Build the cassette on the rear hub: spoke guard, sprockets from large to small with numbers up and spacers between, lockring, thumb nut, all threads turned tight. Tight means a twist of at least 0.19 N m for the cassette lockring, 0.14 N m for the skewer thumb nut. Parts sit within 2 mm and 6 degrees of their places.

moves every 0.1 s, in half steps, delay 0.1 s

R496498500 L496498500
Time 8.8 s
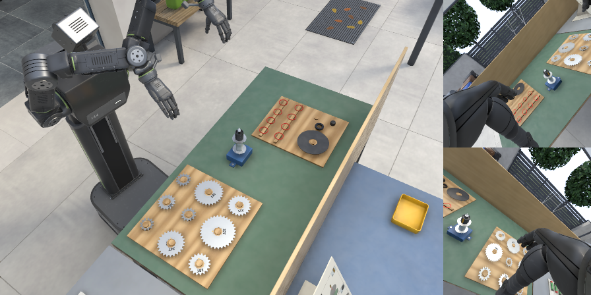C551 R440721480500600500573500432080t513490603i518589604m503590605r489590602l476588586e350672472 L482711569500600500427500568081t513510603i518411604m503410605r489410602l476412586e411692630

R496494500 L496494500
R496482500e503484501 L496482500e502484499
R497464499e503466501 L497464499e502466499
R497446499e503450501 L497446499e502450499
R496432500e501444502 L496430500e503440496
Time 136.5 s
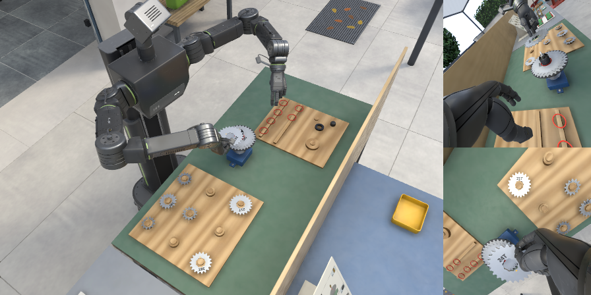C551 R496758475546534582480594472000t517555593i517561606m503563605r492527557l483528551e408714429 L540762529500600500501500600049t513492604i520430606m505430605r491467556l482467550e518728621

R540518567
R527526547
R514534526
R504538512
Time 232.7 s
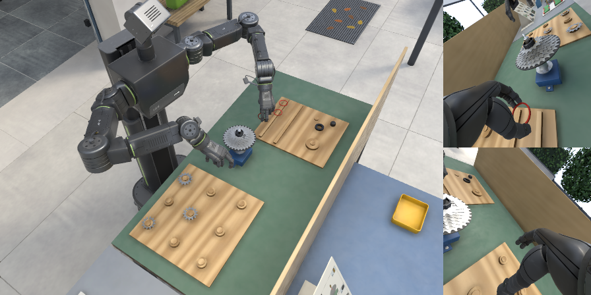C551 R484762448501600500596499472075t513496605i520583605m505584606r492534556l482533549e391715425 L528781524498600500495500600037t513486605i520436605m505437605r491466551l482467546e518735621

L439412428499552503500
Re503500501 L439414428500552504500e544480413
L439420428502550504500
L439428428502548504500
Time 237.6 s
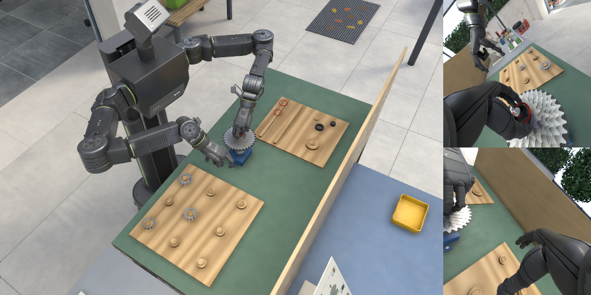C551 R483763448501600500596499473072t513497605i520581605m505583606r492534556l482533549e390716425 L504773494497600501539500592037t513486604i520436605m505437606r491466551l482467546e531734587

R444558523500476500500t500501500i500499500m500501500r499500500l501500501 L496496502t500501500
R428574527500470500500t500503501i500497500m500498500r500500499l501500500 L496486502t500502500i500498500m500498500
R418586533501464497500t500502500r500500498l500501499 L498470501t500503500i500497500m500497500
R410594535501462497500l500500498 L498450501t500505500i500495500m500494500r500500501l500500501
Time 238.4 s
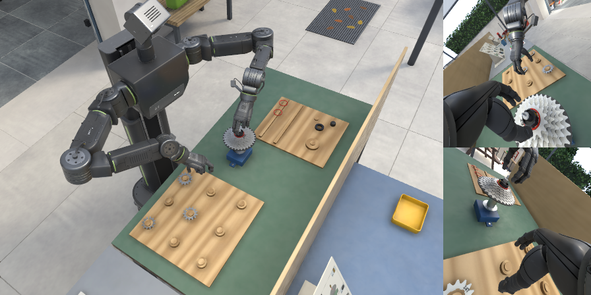C551 R460788457502600500600498508066t513500605i520578605m505580605r492534555l482533550e367731424 L505763496498600501538500593049t513492604i520430605m505430606r491466553l482467548e530730589

R423580534500466500500t500499499 L579486580499474498500l501500501
R438564529500474500500 L591496590499472498500r500500502
R454548520500480500500 L593500593501470497500
R473530512500488500500 L596502594501470497500
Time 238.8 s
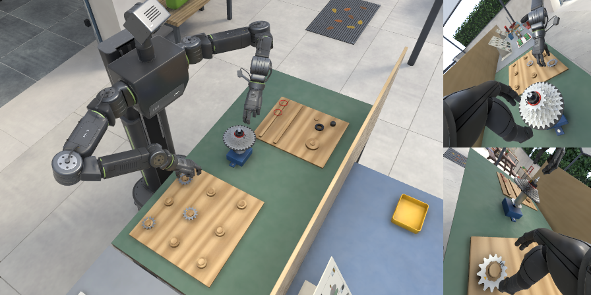C551 R449800461503600500597497525066t513500604i520579606m505579605r492534556l482533550e359735427 L517761507498600500525500597049t513492604i520430605m505430606r491466555l482468550e527731604

R485516506 L594500591501470497500
L586500585501472497500
L577500577501476497500
L561500563501480497500
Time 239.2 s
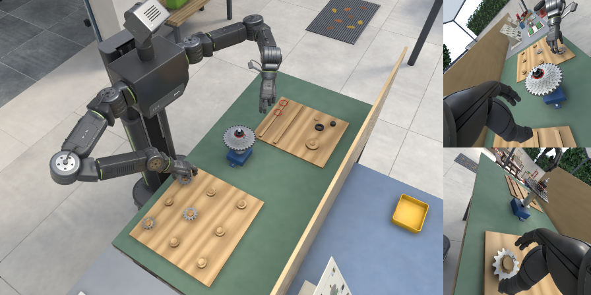C551 R446803462503600501596497529067t513499604i520579606m505579605r492534556l482533550e358736427 L532761521499600500509500600049t513492604i520430605m505430606r491467556l482468550e521732617

L545500546501486497500
L527500529
hold
hold
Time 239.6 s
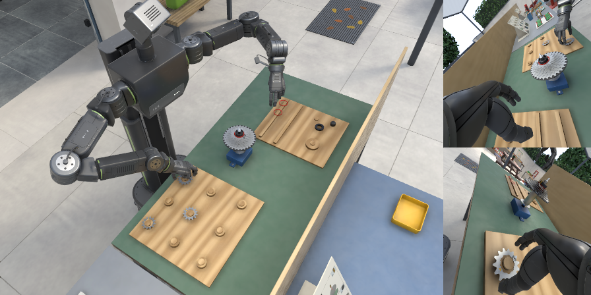C551 R446803462503600501596497529067t513499604i520579606m505579605r492534556l482533550e358736427 L540761528500600500502500600049t513492604i520430605m505430606r491467556l482468550e518732620

hold
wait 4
R499500503
hold
hold
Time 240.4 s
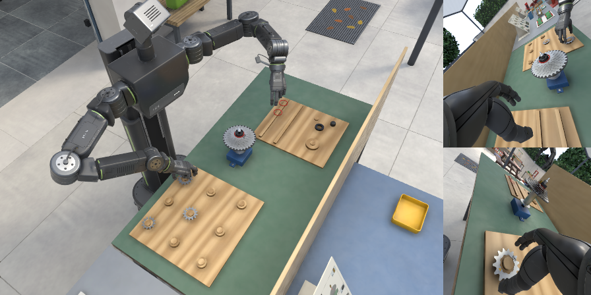C551 R447803463503600501596497529067t513499604i520579606m505579605r492534556l482533550e358736427 L540761529500600500501500600049t513492604i520430605m505430606r491467556l482468550e518732621

hold
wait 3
R498508501
R498518501
R496526502
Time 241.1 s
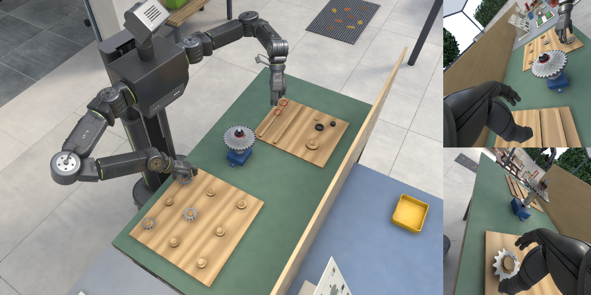C551 R447804463503600501596497529067t513499604i520579606m505579605r492534556l482533550e359736427 L540761529500600500501500600049t513492604i520430605m505430606r491467556l482468550e518732621

R496526502
R498520501502500499500
hold
hold
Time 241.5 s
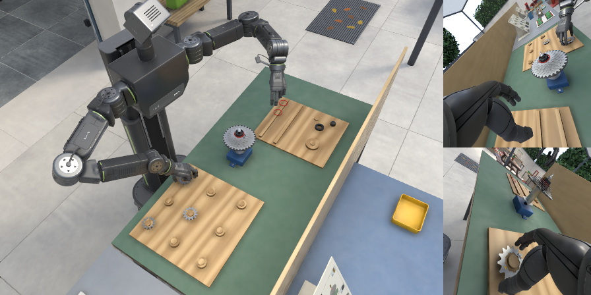C551 R447808463503600501596497529067t513499604i520579606m505579605r492534556l482533550e359738427 L540761529500600500501500600049t513492604i520430605m505430606r491467556l482468550e518732621

R498500501500500500500
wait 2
Rt500504501i500498500m500498500
Rt500507501i500496500m500495500
Rt500506500
Ri500496500m500496500
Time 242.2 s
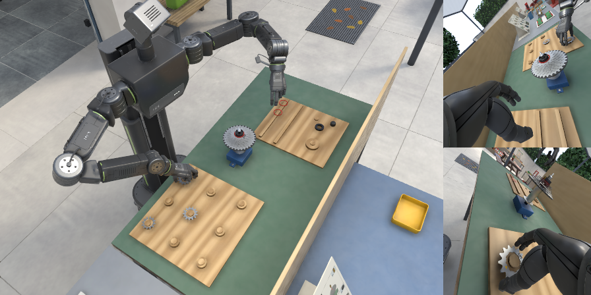C551 R447808463503600501596497529059t513504605i520576606m505576606r492534556l482533550e360738427 L540761529500600500501500600049t513492604i520430605m505430606r491467556l482468550e518732621

Rt499500500i500499500m500499500l500500499
Rt500502500m500498499r500500498l500500498
Rt500505500i500498500m500497499
Rr500500497l501500498
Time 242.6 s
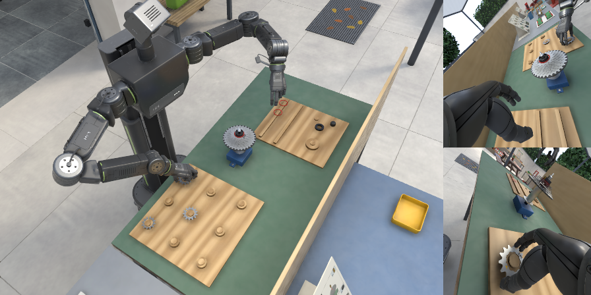C551 R447808463503600501596497529058t513504605i520575606m505574605r492534554l482533549e360738427 L540761529500600500501500600049t513492604i520430605m505430606r491467556l482468550e518732621

Rm500497500l501500498
hold
R498498501r500501499l500501499
R498488501r500501499
R498476501
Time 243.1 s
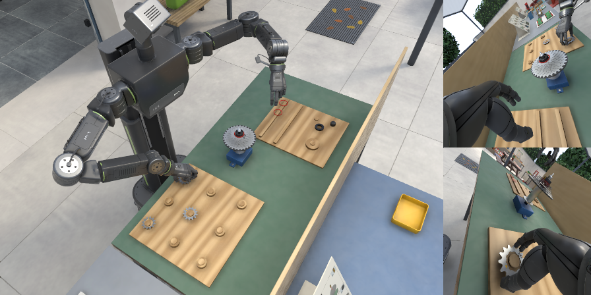C551 R447807463503600501596497529057t513505604i520574605m505574605r492534552l482534547e359738427 L540761529500600500501500600049t513492604i520430605m505430606r491467556l482468550e518732621

R498466501
R498464501
R498472501
hold
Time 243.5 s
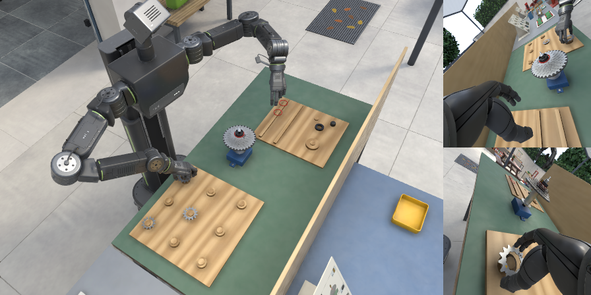C551 R447803463503600501596497529057t513505604i520574605m505574605r492534551l482534547e358736427 L540761529500600500501500600049t513492604i520430605m505430606r491467556l482468550e518732621

hold
hold
R498498501
hold
R499496503
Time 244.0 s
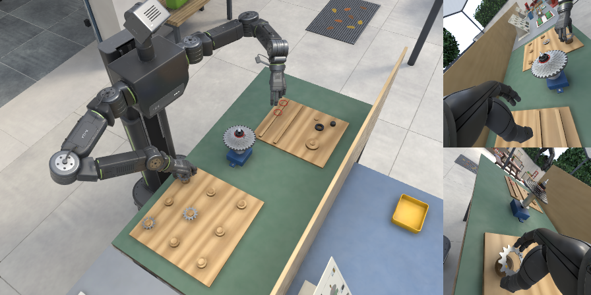C551 R446802463503600501596497529057t513505604i520574605m505574605r492534551l482534547e358736427 L540761529500600500501500600049t513492604i520430605m505430606r491467556l482468550e518732621

R508488507500502500500
R520478512500506500500
R536462521500510500500
R553444531500516500500e568480479
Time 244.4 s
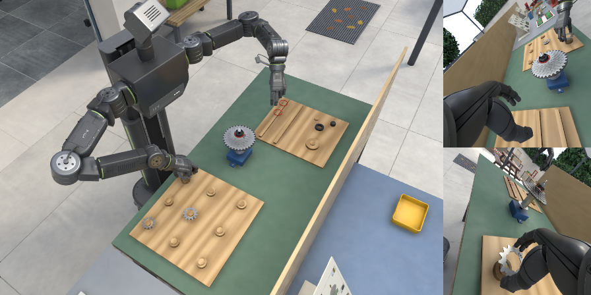C551 R450798465502600501597497526057t513505604i520574605m505574605r492534551l482534547e361735426 L540761529501600500501500600049t513492604i520430605m505430606r491467556l482468550e518732621

R569428540502520499500e588470478
R579418546502522499500
R585410550502524499500
R588408550502524499500
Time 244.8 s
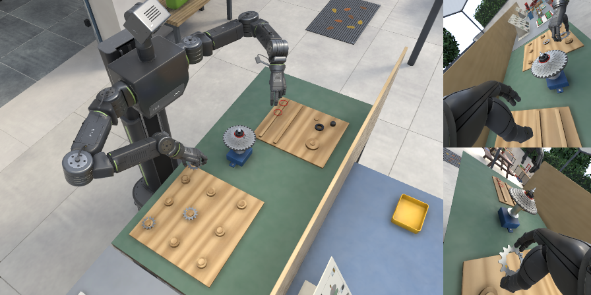C551 R461787470502600502599498515057t513505604i520574605m505574605r492534551l482534547e377730423 L540761529501600500501500600049t513492604i520430605m505430606r491467556l482468550e518732620

R589406552502526499500
R590406554502526499500
R590406554501526497500
R590408554501524497500e620436538
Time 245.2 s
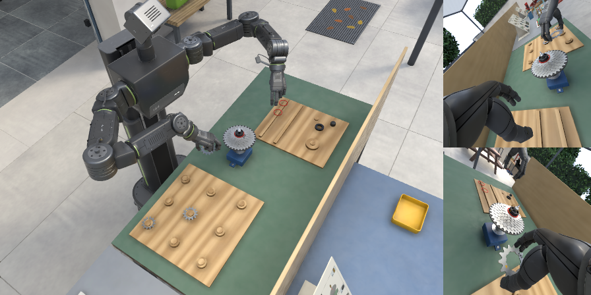C551 R478771479502600502600498499057t513505604i520574605m505574605r492534551l482534547e397722425 L540761529501600500501500600049t513492604i520430605m505430606r491467556l482468550e518732621

R590422554501522497500e611440543
R590440554502518499500
R589466552
R586488551
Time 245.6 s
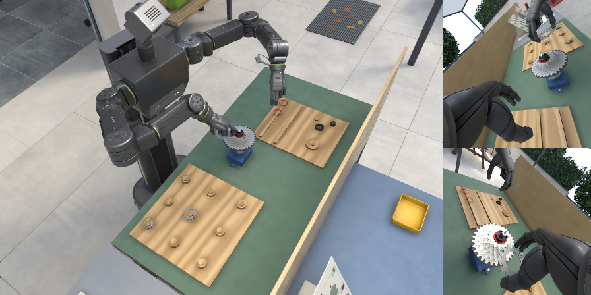C551 R491762487502600503600498491057t513505604i520574605m505574605r492534551l482534547e414713432 L540761529500600500501500600049t513492604i520430605m505430606r491467556l482468550e518732621

R576504545
R564516539
R543528525
R525536514
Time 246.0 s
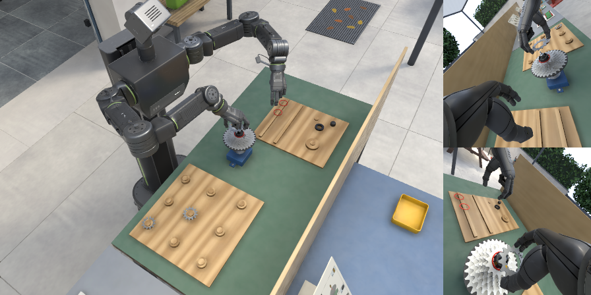C551 R502764494502600503599498490057t513505604i520574605m505574605r492534551l482534547e426714438 L540761529500600500501500600049t513492604i520430605m505430606r491467556l482468550e518732621

R509540504
R501538502499502498500t501505500i499498500
R497528499
hold
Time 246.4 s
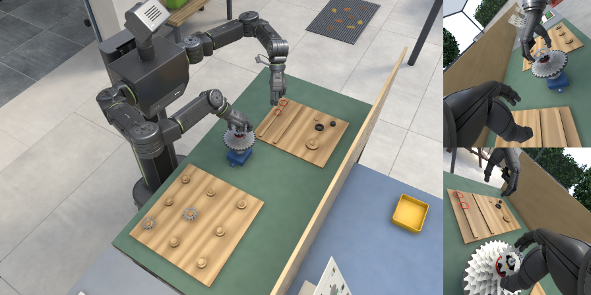C551 R504770494503600503599497489057t514505604i520574605m505574605r492534551l482534547e428717439 L540761529500600500501500600049t513492604i520430605m505430606r491467556l482468550e518732621

hold
hold
hold
hold
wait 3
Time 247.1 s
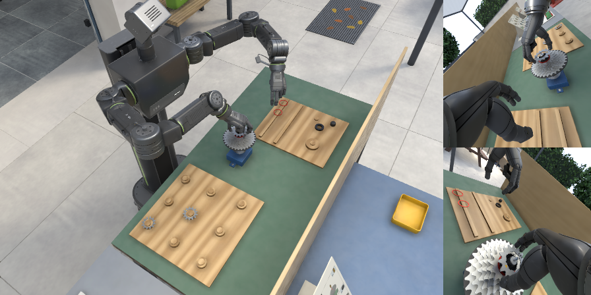C551 R504770494503600502599497489057t514505604i519574605m505574605r492534551l482534547e428718439 L540761529500600500501500600049t513492604i520430605m505430606r491467556l482468550e518732621

hold
Rt499504500i500498500
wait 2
R496504500500498500500
R496508500498496501500
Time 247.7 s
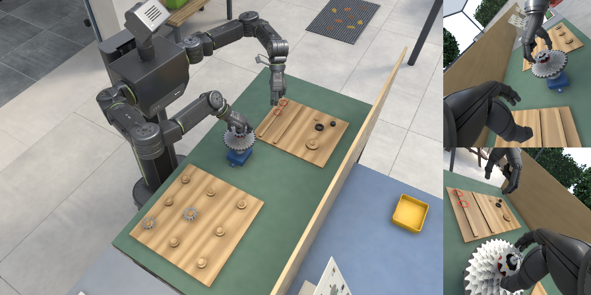C551 R504771494503600502599497489057t513505604i520574605m505574605r492534551l482534547e428718439 L540761529500600500501500600049t513492604i520430605m505430606r491467556l482468550e518732621

R496510500
R496508502
R496506502500498500500
hold
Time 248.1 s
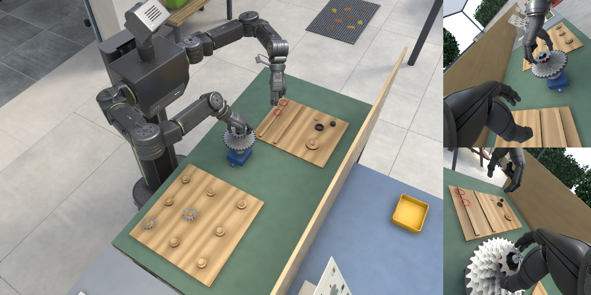C551 R503772494502600502600498491057t513505604i520574605m505574605r492534551l482534547e429719439 L540761529500600500501500600049t513492604i520430605m505430606r491467556l482468550e518732621

hold
R496500497
hold
R499500498
R500500500
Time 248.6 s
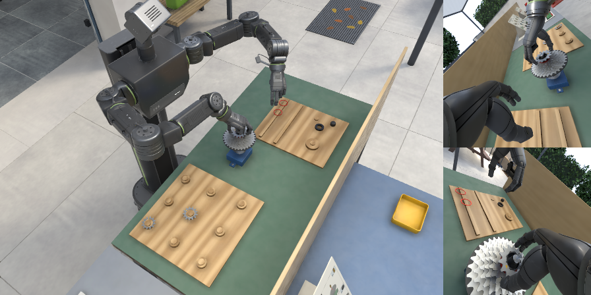C551 R503773494503600502600498491057t513505604i520574605m505574605r492534551l482534547e428719439 L540761529500600500501500600049t513492604i520430605m505430606r491467556l482468550e518732621

R499502503
R496502502
R494502501
hold
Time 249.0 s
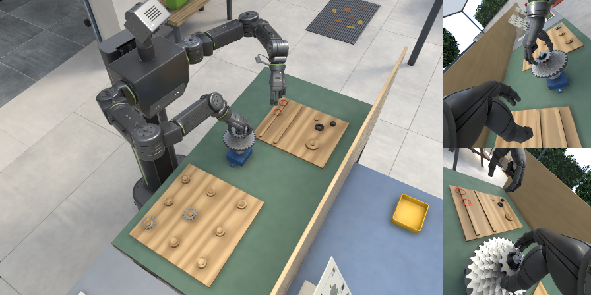C551 R504773494502600502600498491057t513505604i520574605m505574605r492534551l482534547e429719439 L540761529500600500501500600049t513492604i520430605m505430606r491467556l482468550e518732621

R495500498
R497502499
R497506499
hold
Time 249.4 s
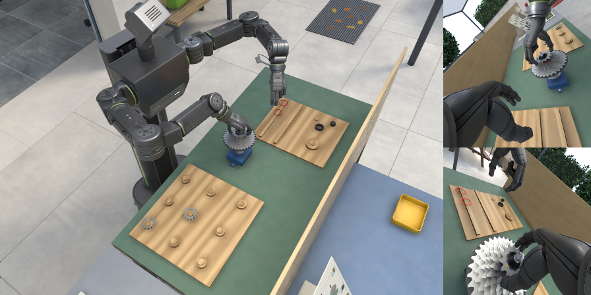C551 R503773494502600502600498491057t513505604i520574605m505574605r492534551l482534547e429720439 L540761529500600500501500600049t513492604i520430605m505430606r491467556l482468550e518732621

hold
hold
hold
hold
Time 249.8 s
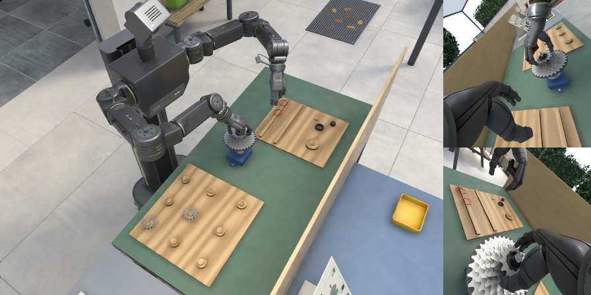C551 R503774494503600502600498491057t513505604i520574605m505574605r492534551l482534547e429720439 L540761529500600500501500600049t513492604i520430605m505430606r491467556l482468550e518732621

Rt500502500i500499500m500499500 L500512509500494500500
Rt501500500i500499500m500499500 L505526518500490500500
Rt500499500i500501500m500501500 L512550535500482500500
R496496500t500498500i500502500m500502500 L517572548499476498500
R496486500t499498500i500503500m500503500 L521592561497468499500
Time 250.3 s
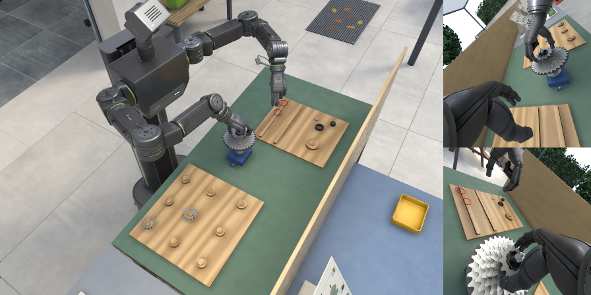C551 R503774494502600502600498491059t513503604i520576605m505575605r492534551l482534547e429720439 L542768533500600500493500600049t513492604i520430605m505430606r491467556l482468550e515733625

R496470500t500497500i500503500m500503500 L525606568497464499500
R497448499t500496500i500503500m500503500r500500502l500500501 L526614574497462499500
R495432496t500497500 L527616576499460498500
R490434476l500500501 L526610574499462498500
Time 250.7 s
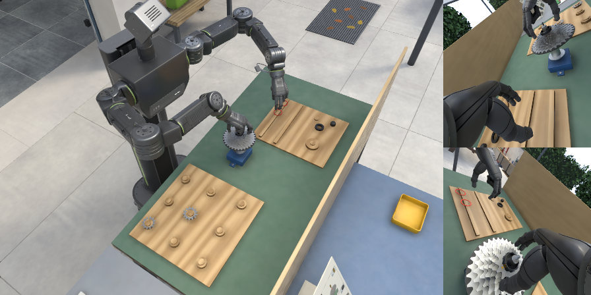C551 R503769494503600502600498491066t513500604i520579605m505579605r492534552l482534547e428716439 L546783543500600499476501597049t513492604i520430605m505430606r491467556l482468550e508733633

R479446452500498500500r500500502l500500501 L522600567499466498500
R468466419498496501500l500500501 L518580554499472498500
R459484397l500500501 L512560539499478498500
R453494382499496503500 L506536524
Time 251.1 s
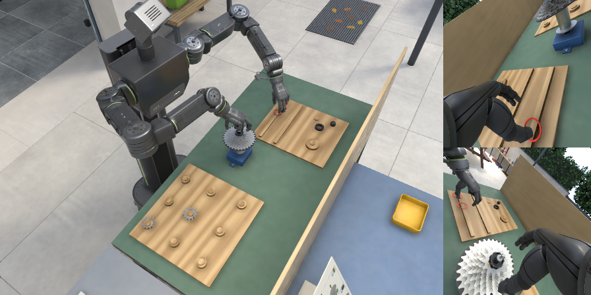C551 R500761486502600501600498492067t513499604i520579605m505579605r492534555l482534548e419714434 L550799553501600498459502591049t513492604i520430605m505430606r491467556l482468550e505732636

R450500377499496503500r500499501
R449502375499496503500
R450502377499496503500l501499501e403516468 Le498510501
R454502384498496501500e415514477
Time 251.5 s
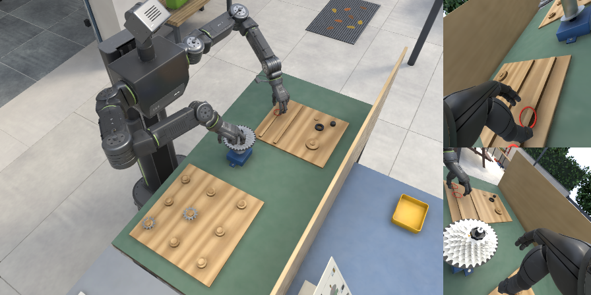C551 R493761467501600501600499495067t513499604i520579605m505579605r492533556l482534549e403718427 L551802555501600498455502589049t513492604i520430605m505430606r491467556l482468550e504732636

R458500396498496501500
R466500416
R473502437498498501500
R484500461
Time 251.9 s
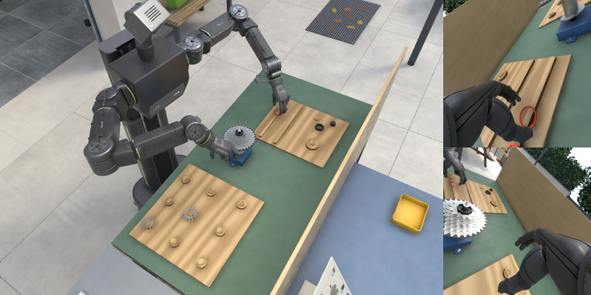C551 R487761451501600501600499497067t513499604i520579605m505579605r492533556l483533550e392720424 L551802555501600498455502589049t513492604i520430605m505430606r491467556l482468550e504733637

hold
hold
hold
hold
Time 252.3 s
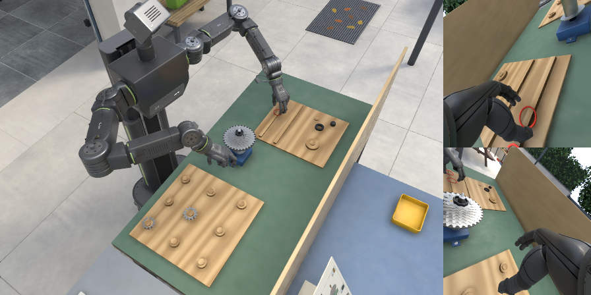C551 R486762447500600500600500497067t513499604i520579605m505579605r492533556l483533550e391720424 L551802555501600498455502589049t513492604i520430605m505430606r491467556l482468550e504733636

hold
hold
hold
L497498499
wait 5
L497510499
L497520499
L496530500
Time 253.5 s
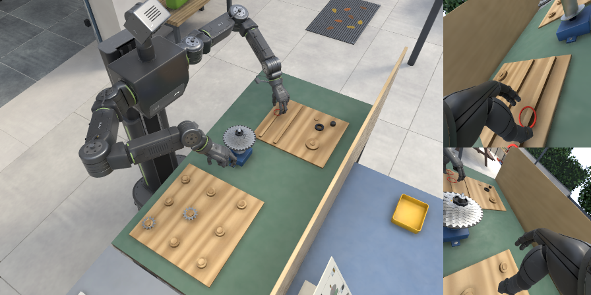C551 R486762447500600500600500497067t513499604i520579605m505579605r492533556l483533550e391720424 L551804555501600498455502589049t513492604i520430605m505430606r491467556l482468550e504734636

L496532500
hold
L498512501
hold
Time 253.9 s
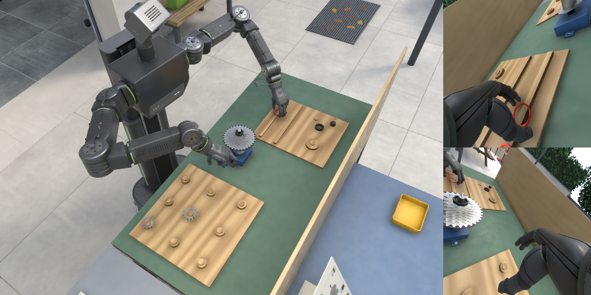C551 R486762447500600500600500497067t513499604i520579605m505579605r492533556l483533550e391720424 L551808555501600498455502589049t513492604i520430605m505430606r491467556l482468550e505734635

hold
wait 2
Lt500495500i500505500m500505500
hold
Lt500495500i500505500m500506500
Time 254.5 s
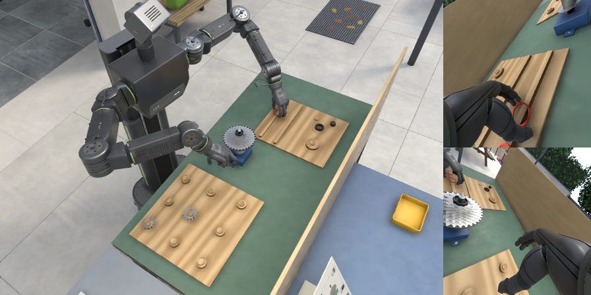C551 R486762447500600500600500497067t513499604i520579605m505579605r492533556l483533550e391720424 L551808555501600498455502589045t513490604i520433606m505432606r491467556l482468550e506734635

Lt500499500i500501500m500501500
Lt500496500i500503500m500503499r500499498l500499499
Lt500495500r500500498
Lr500500497l500500498
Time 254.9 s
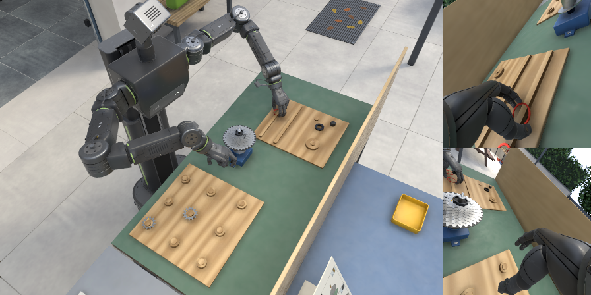C551 R486762447500600500600500497067t513499604i520579605m505579605r492533556l483533550e391720424 L551808555501600498455502589038t513486605i520436606m505436605r491466554l482467549e506734635

Lt500495499i500503499m500503499l500500498
hold
Lm500503500r500499498
L497492499
